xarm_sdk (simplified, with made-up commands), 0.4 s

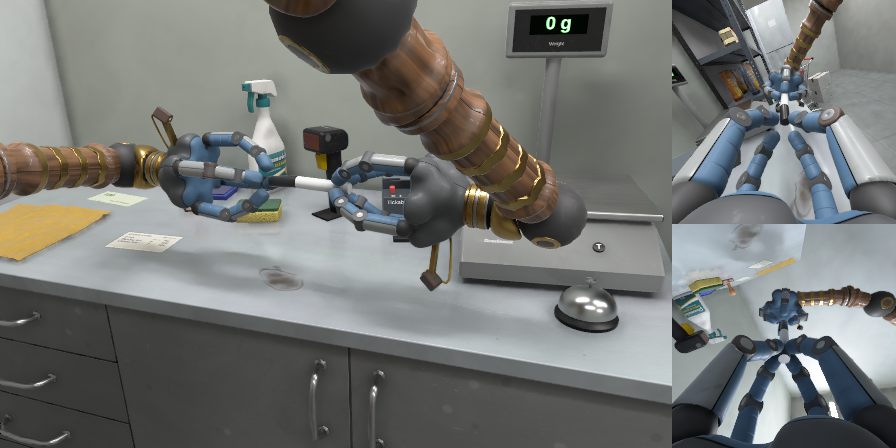R 775 16 179, -2 100 0, -45 -1 89, 11, tips 0 -15 178, 15 1 178, -2 16 178, -16 -1 178. L 774 164 176, 3 -100 1, -91 -3 42, 26, tips 0 23 179, 23 0 179, 0 -22 179, -23 0 179. Camera 82 -337 430, 82 44 -36, 46 -89 -3
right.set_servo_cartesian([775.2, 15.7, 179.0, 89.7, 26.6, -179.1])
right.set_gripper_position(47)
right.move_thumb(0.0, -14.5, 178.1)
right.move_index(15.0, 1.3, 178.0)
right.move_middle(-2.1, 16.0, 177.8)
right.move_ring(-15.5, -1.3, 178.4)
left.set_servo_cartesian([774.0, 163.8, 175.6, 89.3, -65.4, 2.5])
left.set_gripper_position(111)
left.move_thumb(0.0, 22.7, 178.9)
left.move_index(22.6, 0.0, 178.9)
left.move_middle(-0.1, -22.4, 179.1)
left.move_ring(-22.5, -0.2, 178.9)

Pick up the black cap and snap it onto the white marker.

right.set_servo_cartesian([775.2, 15.4, 179.2, 89.7, 26.6, -179.1])
right.set_gripper_position(0)
right.move_thumb(2.0, 7.4, 164.1)
right.move_index(-16.3, -0.3, 156.3)
right.move_middle(0.1, -14.8, 156.2)
right.move_ring(16.1, -0.3, 156.1)
left.set_servo_cartesian([772.5, 161.6, 176.1, 86.5, -65.1, 4.5])
left.set_gripper_position(64)
left.move_thumb(0.0, 17.3, 178.9)
left.move_index(17.4, 0.0, 178.9)
left.move_middle(-0.1, -16.4, 179.1)
left.move_ring(-17.3, -0.2, 179.0)
